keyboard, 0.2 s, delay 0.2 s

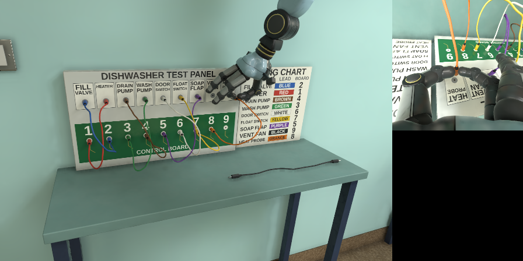R 146 215 947, -39 88 28, -86 -24 -46, 5, tips 0 -17 158, 30 94 177, 0 11 162, -30 94 176. Camera 450, 1 34 94, 100 -3 0

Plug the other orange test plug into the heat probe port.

> a1 w6 i1 x5
